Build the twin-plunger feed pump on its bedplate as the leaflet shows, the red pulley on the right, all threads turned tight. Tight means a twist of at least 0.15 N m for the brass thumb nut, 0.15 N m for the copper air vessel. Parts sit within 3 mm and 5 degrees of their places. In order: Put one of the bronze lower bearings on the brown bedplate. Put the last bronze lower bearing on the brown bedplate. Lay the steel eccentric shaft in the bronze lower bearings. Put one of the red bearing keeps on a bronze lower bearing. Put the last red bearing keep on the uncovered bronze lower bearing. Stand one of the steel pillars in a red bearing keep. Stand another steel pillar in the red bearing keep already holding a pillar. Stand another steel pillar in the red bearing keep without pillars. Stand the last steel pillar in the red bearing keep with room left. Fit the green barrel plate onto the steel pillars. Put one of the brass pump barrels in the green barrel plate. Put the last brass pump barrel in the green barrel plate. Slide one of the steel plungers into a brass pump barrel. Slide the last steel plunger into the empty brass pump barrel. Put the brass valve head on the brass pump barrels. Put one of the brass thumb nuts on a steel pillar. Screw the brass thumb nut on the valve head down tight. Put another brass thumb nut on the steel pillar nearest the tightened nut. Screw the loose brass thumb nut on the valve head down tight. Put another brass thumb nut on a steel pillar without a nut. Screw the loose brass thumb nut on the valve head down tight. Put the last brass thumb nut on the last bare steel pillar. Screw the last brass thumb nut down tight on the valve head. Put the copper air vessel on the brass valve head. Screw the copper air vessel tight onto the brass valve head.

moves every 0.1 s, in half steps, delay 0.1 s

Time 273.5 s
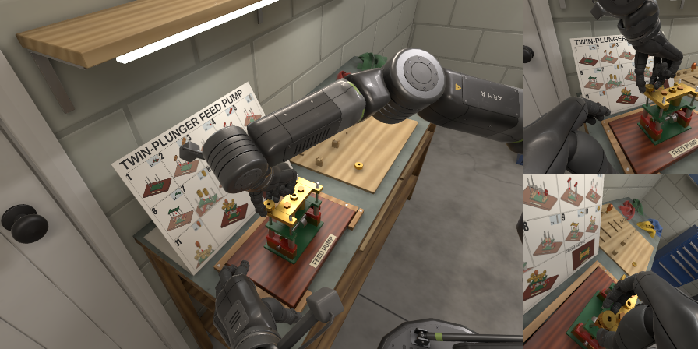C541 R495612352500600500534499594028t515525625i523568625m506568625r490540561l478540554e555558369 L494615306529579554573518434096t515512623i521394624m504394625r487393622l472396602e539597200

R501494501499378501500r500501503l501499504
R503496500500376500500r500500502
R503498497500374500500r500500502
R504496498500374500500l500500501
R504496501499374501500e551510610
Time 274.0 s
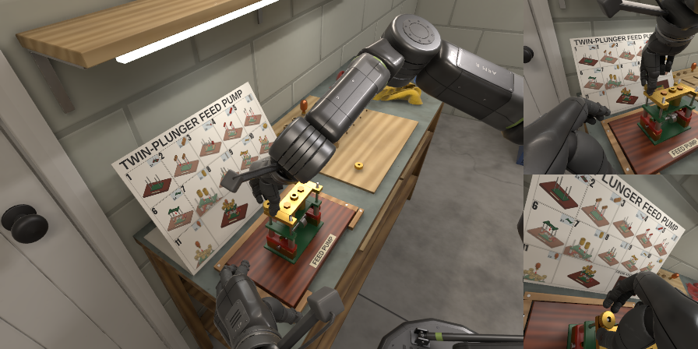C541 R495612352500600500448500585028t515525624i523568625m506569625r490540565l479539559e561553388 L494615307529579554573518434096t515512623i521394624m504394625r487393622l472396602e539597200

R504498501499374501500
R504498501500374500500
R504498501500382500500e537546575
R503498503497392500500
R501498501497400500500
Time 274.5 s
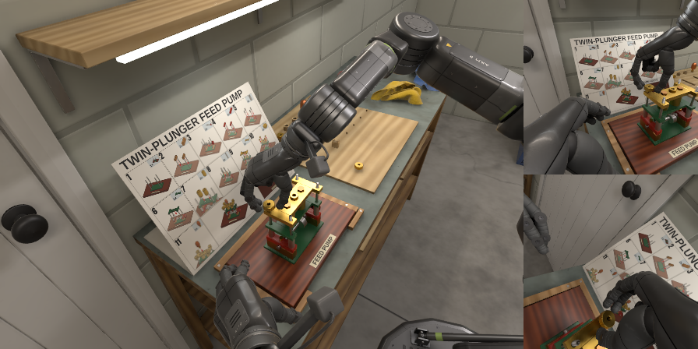C541 R495612352500600501400500498028t515525624i523568625m506569625r490540566l479539560e572559411 L494615307529579554573518434096t515512623i521394624m504394625r487393622l472396602e539597200

R500498503497402500500
R500500503499404499500e483572506
R501500501500400500500e467594489
R503500503500392500500e452596464
R503500503500386500500
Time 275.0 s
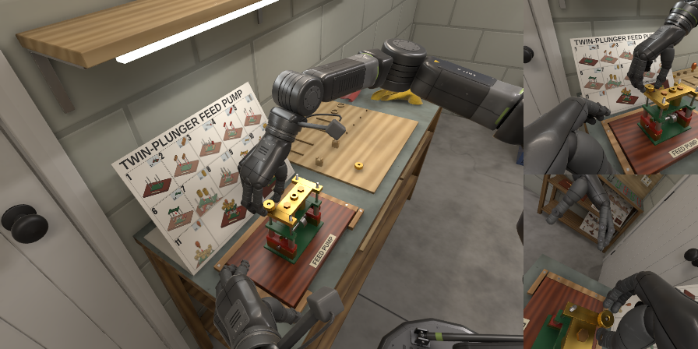C541 R495612352500600501433501425028t515525624i523568625m506569625r490540566l479539560e571575416 L494615307529579554573518434096t515512623i521394624m504394625r487393622l472396602e539597200

R503500503500380500500
R504500498500388500500e438494405
R504498498499428499500
R503496500500470500500
hold
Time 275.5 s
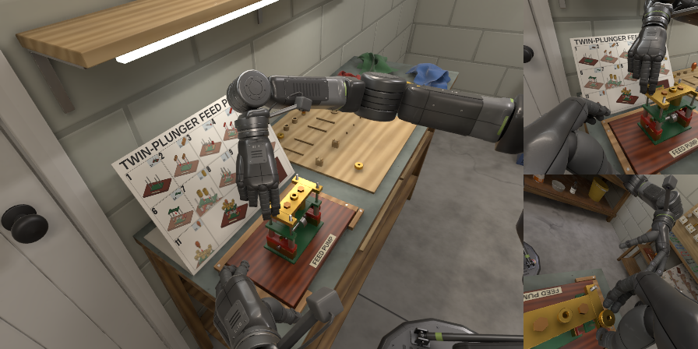C541 R495612352500600499515499401028t515525624i523568625m506569625r490540566l479539560e558582399 L494615306529579554573518434096t515512623i521394624m504394625r487393622l472396602e539597200

hold
hold
R503498500
Rt500504500i500497500m500496500
Rt500505500i500496500m500495500
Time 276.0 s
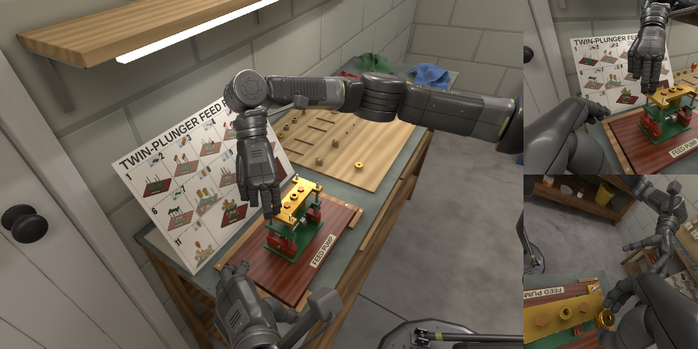C541 R495612352500600500515500401028t515525624i523568625m506569625r490540566l479539560e558582399 L494615307529579554573518434096t515512623i521394624m504394625r487393622l472396602e539597200

Rt500505500m500495500
Rt500502499i500501500m500500499
R503498500500514500500t500506498i500499500m500499499r500500499l500500499
R503498500500556500500t501512496i500496499m500496498r500500497l500500497
R503498500500596500500t501517495i499493498m500494498l501500497e554500583
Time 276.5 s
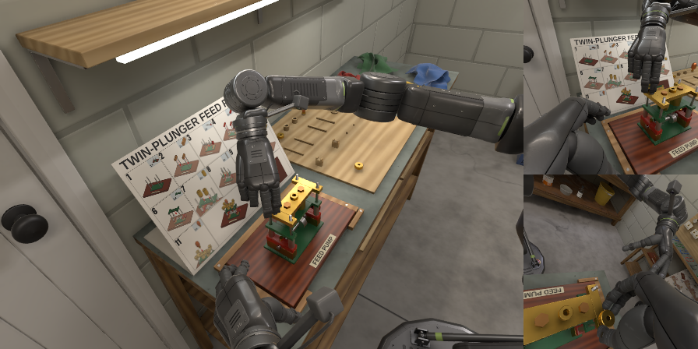C541 R495612352500600500510500400020t515529624i523564625m506564624r490540565l479539559e560582403 L494615307529579554573518434096t515512623i521394624m504394625r487393622l472396602e539597200

R504496501500614500500r500500497
R504496498499614501500t503516496i499494498m499494498r500500497l501501497
R503496497499608501500t503515496
R500496497499604501500i499493498r500500497l500500498e531452526
R500496497499602501500r499500497l500500498
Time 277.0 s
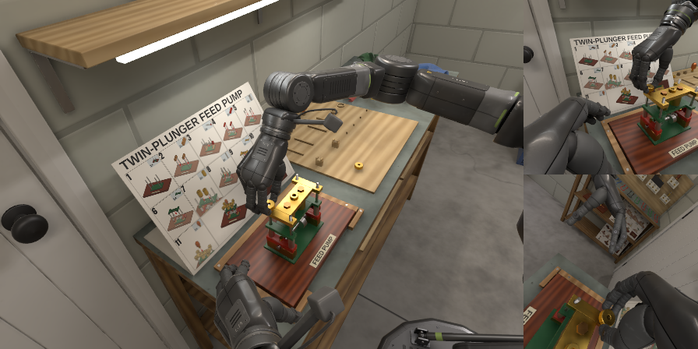C541 R495612352500600501428501430017t514531624i523563625m506563624r491540561l479540554e572576417 L494615307529579554573518434096t515512623i521394624m504394625r487393622l472396602e539597200

R500496497499602501500e498456487
R500496497500606500500
R500496497500614500500i499494498r500501498l500501499
R499496499501622501500
R499496499501626501500
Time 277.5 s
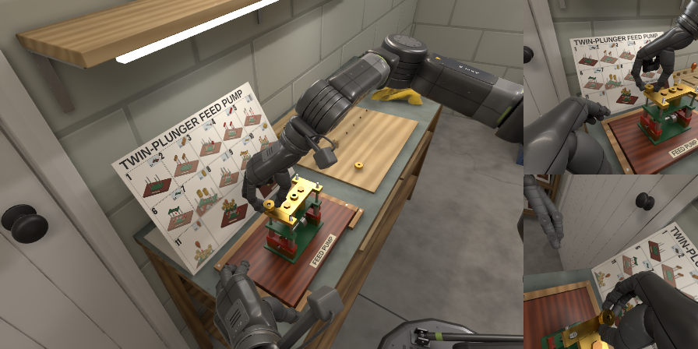C541 R495612352501600499401501511016t514531624i523563625m505563624r490541557l479540552e568567410 L494615307529579554573518434096t515512623i521394624m504394625r487393622l472396602e539597200

R499496501503628500500t504514496r500501499l500501499e443472399
R499496501501628499500
R499498501501628499500e454470382
R501498501501628499500i500495499r500502499e466458371 Le501500499
R500496503503628500500
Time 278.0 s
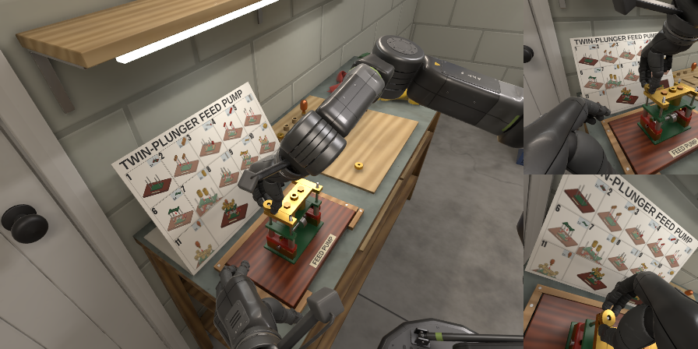C541 R495612352500600499459501591016t514531624i523562624m505562624r490542556l478541551e558560385 L494615307529579554573518434096t515512623i521394624m504394625r487393622l472396602e539597200

R500496503503618500500e471508389
R502500504503608497500e480506389
R503498503501584499500t503513496i499496499m501495498e493492401 Le500498500
R503494503500548500500
R503496503499518501500t503512497
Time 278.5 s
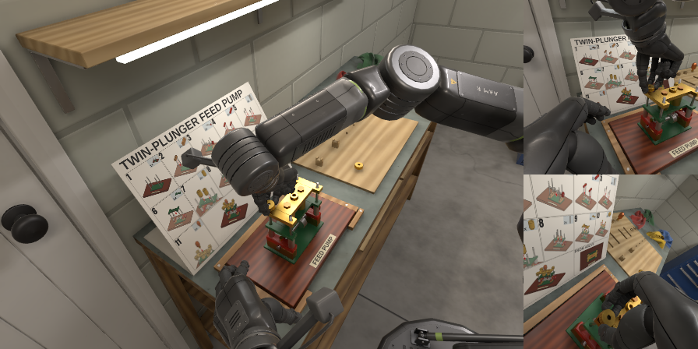C541 R495612352500600500538500592016t515531624i524562625m506563624r490543556l478542551e554559365 L494615306529579554573518434096t515512623i521394624m504394625r487393622l472396602e539597200

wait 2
Rt502510497i499497499m500496499
Rt501504499i500499500m500499500
Rt500499500i500501500m500501500
Rt500499500i500501500m500501500
Rt500498500i500502500m500502500
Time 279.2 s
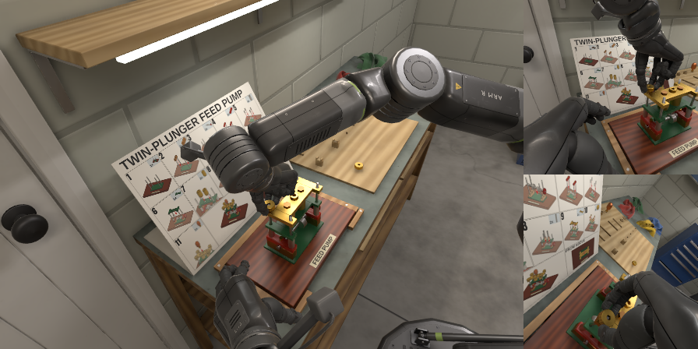C541 R495612352500600500545500589020t514529624i524564625m506564625r490543556l478542551e554559363 L494615307529579554573518434096t515512623i521394624m504394625r487393622l472396602e539597200

Rt501498500i500503500m500502500
Rm500503500
Rm500501500
R504498501500496500500t500498500i500501500m500501500r500498504l500500502
R503498503500460500500i500501500m500501500l500499503e504488531
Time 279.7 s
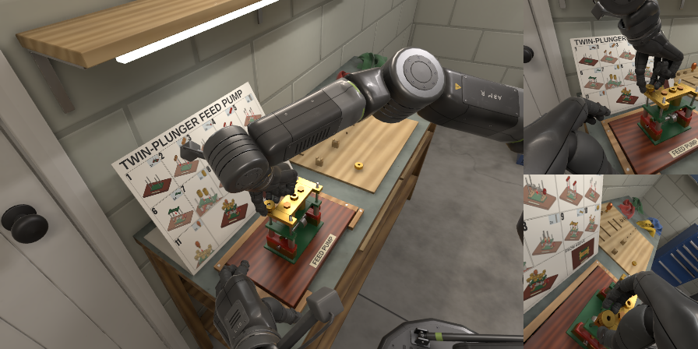C541 R495612352500600500545500589025t515527624i524567625m506567625r490543556l478542551e554559363 L494615307529579554573518434096t515512623i521394624m504394625r487393622l472396602e539597200

R503498503500418500500r500498507l501497504e512484573
R501496501500386500500i500501500r500500504l501498505
R503496500500376500500r500500504l500500503
R503494500500374500500l500500503
R504498498499374501500r500500502
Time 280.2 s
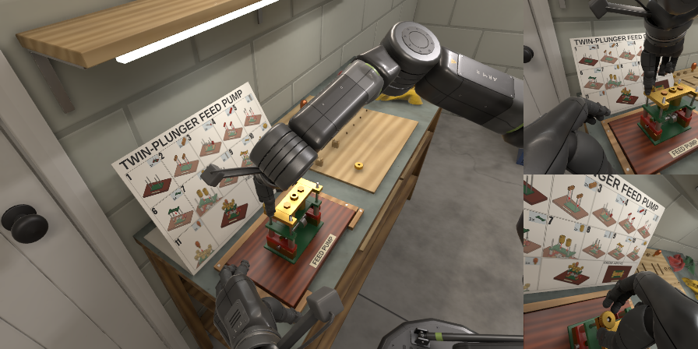C541 R495612352500600500462500593027t515525624i524568625m506568625r490541564l478539557e560553384 L494615307529579554573518434096t515512623i521394624m504394625r487393622l472396602e539597200

R504498498499374501500
R503498500500376500500r500499501l500500501
R503498500500374500500r500499501e550530603
R504500501500374500500
R504498501497382500500
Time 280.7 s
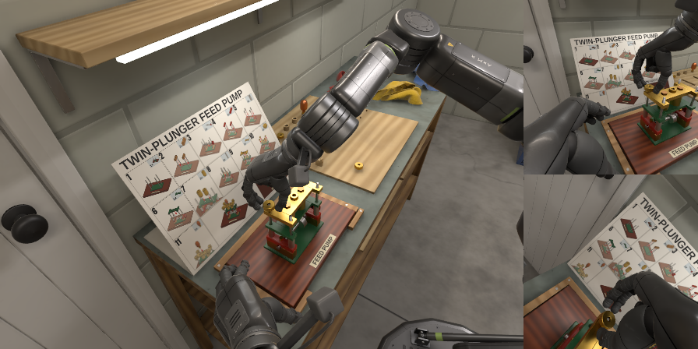C541 R495612352500600501401500514027t515525624i524568625m506568625r490540566l478539559e571557409 L494615307529579554573518434096t515512623i521394624m504394625r487393622l472396602e539597200

R503498503497394500500e523552554
R500498503497402500500
R500500503497404500500
R501502501499402499500e483578506
R501500501500398500500e461598483
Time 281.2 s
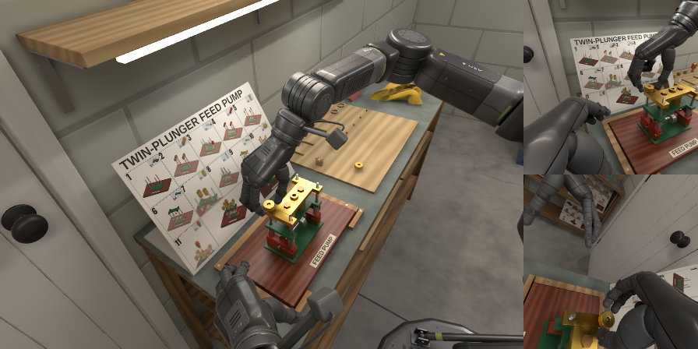C541 R495612352500600500424500435027t515525624i524568625m506568625r490540566l478539559e573571417 L494615307529579554573518434096t515512623i521394624m504394625r487393622l472396602e539597200

R503500503500392500500e450594460
R503500503500386500500
R504498501500380500500
R507500498500396500500e440490409
R504498498500436500500
